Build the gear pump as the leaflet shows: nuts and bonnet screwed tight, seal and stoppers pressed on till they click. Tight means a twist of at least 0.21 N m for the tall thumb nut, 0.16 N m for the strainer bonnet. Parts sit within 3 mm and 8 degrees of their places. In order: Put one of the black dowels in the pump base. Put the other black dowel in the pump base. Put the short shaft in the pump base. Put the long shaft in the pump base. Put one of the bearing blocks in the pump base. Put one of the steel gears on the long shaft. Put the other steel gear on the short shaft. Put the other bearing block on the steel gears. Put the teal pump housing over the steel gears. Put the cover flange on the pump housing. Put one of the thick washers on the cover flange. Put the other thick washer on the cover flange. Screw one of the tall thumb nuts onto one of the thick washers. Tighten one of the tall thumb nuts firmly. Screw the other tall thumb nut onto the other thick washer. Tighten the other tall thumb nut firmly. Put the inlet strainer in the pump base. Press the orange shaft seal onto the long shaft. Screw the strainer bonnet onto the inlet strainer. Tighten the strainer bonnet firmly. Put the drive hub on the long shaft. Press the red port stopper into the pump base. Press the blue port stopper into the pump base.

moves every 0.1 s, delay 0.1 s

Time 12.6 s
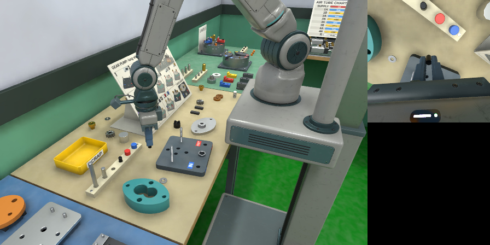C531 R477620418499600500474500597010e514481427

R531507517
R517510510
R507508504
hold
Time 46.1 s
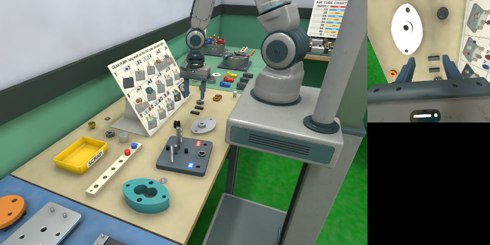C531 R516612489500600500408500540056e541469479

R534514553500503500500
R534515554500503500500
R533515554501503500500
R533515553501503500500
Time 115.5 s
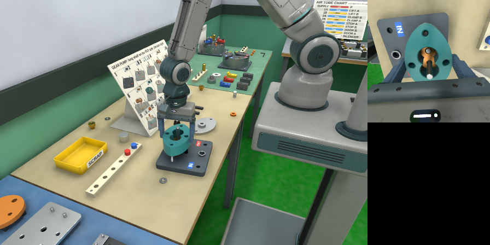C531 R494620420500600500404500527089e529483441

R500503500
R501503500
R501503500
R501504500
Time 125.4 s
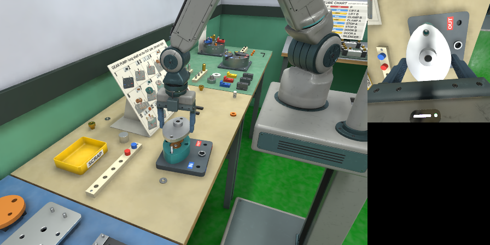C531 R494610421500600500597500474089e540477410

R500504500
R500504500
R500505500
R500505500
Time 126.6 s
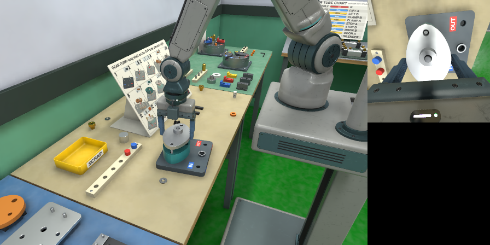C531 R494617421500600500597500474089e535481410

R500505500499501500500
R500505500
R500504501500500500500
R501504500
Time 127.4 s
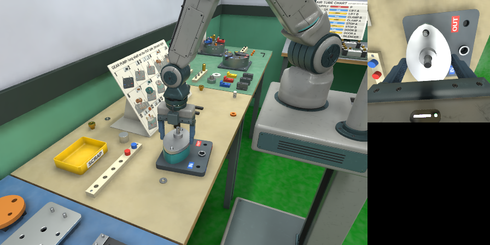C531 R493622421500600500596500474089e532484411

hold
hold
R500499500
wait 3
R500500500500500500514
R500500500500500500507
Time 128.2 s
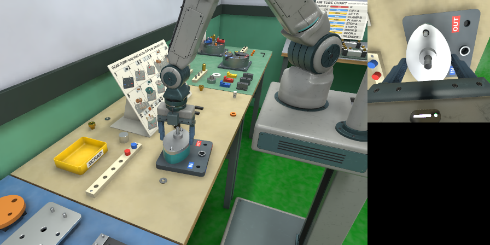C531 R493622421500600500596500474101e532484411

hold
hold
R500496500
R501488500
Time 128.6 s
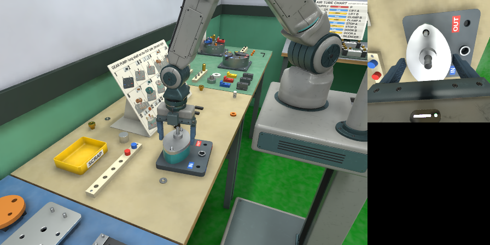C531 R493622421500600500596500474096e532484411

R501478501
R500468501
R498469493500497500500
R493482477500490500500
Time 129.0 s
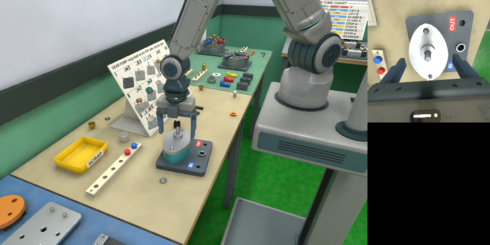C531 R493612421500600500597500474096e540477410

R488501461500482500460
R483520450500475500460
R483531447500472500460
R485534451500475500486
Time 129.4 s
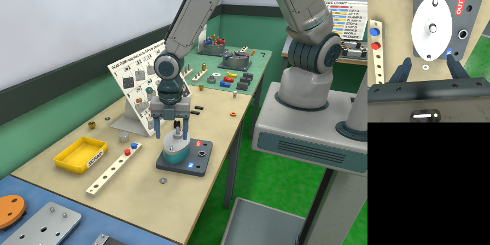C531 R488614404500600500600500502056e536484402

R488531461500482500500
R493525477500490500500
R497518490
R499509497499499501500
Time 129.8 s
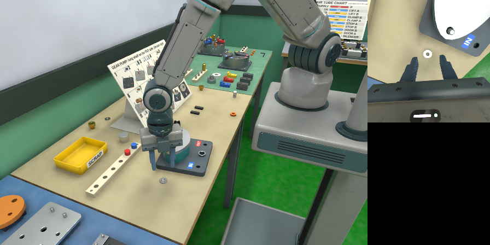C531 R484626390501600500597499525043e531494395

hold
hold
R500504500500500500500
R500509500
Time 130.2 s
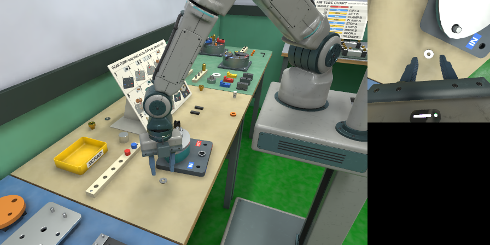C531 R484628389500600499597500525043e530494395

R500514500
R500516500
R500514500
R499509500
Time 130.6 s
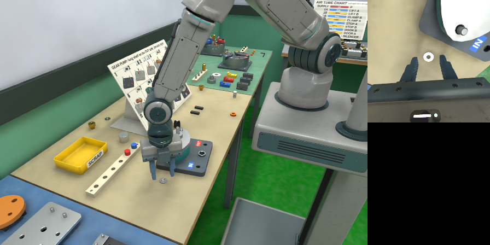C531 R484634389500600500597500525043e527499395

R500505500
R501503500
R500502500
R500502500
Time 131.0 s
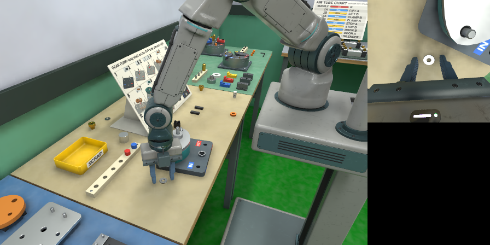C531 R484636389500600500597500525043e526500395

hold
R501501500
R500501500500500500486
hold
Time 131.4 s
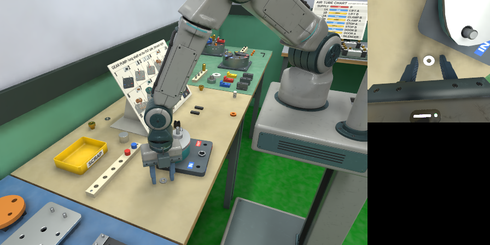C531 R484636389500600499597500525043e526500395

R500500500
hold
R501500500500500500485
R500500500
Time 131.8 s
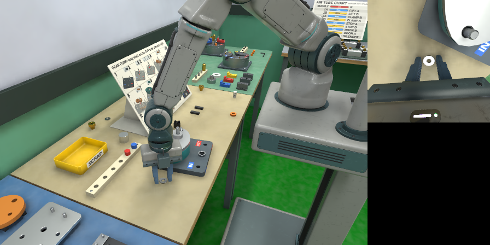C531 R484637389500600500597500525022e526500395

hold
hold
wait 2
R500491500
R501481501
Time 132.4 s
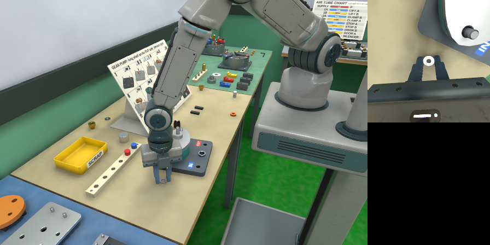C531 R484634389500600499597500525023e526500395

R502470503
R503464509
R506461523
R510461537
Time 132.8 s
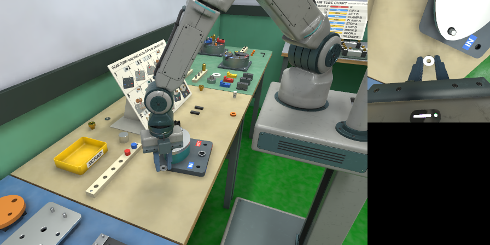C531 R486619395499600499597501525023e533489399

R514465548
R516470553
R517477556
R516485556
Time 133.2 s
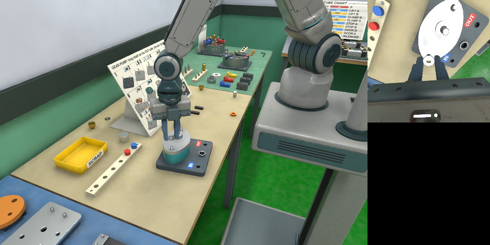C531 R491608415499600499597501525023e540476413

R515499552
R513512543
R509517528
R504515514
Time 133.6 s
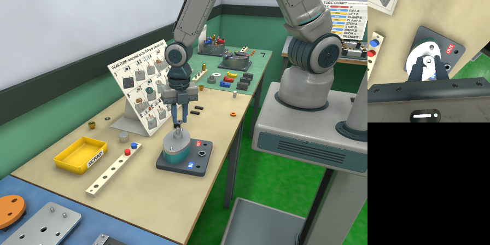C531 R497612433500600499597500525023e539475424

R502509505
hold
R500500500
hold
hold
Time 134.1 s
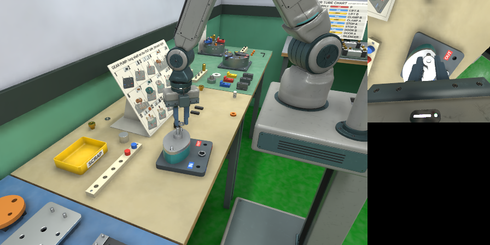C531 R497613434500600500597500525023e537476425

hold
R500501500
R500503500
R500505500
R499505500
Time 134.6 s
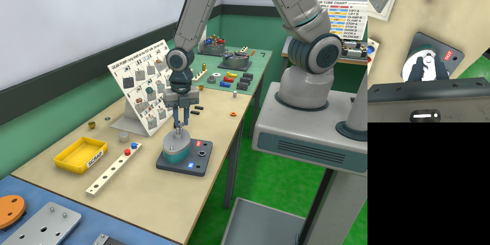C531 R497615434500600500597500525023e536477425

R499505501
R500505501
R501505500
R501505500
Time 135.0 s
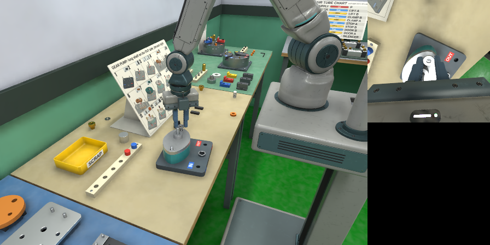C531 R497617434500600500597500525023e534479425

R500505500
R500505500
R500504500
R500503500
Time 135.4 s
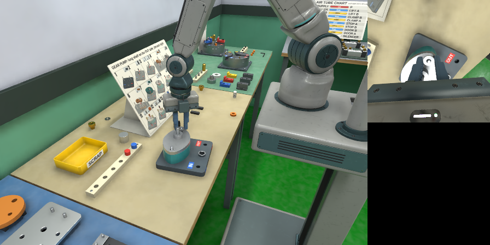C531 R497619434500600500597500525023e533480425

R500503500
R500503500
hold
hold
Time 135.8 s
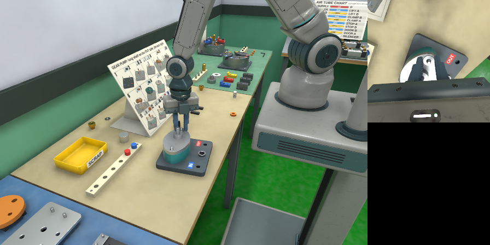C531 R497620434500600500597500525023e532481426

hold
R500500500500500500514
R500500500500500500508
hold
hold
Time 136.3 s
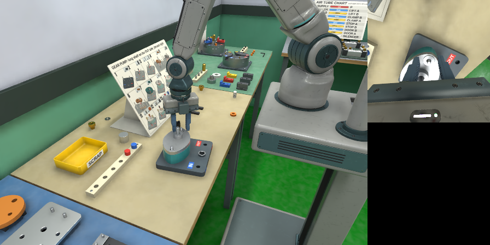C531 R497620434500600500597500525031e532481425

R500495501
R500486501
R500474501
R498464501
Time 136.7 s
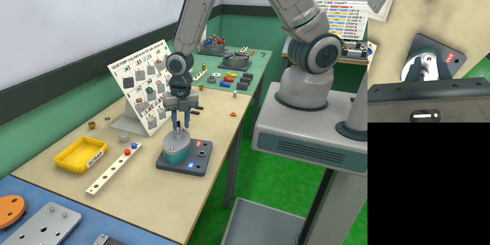C531 R497612434500600500597500525031e536477425

R492456505500500500513
R483449512
R474449520
R465454526
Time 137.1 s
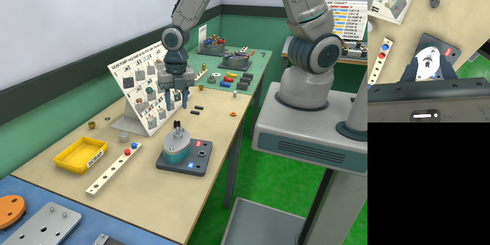C531 R489592440499600500597501525044e547469426

R459460530
R455464532
R455465532
R455465532
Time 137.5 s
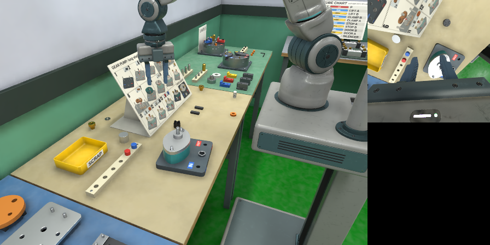C531 R470576453500600500597500525044e543471430

R457467531
R461470528
R469476522
R478484515
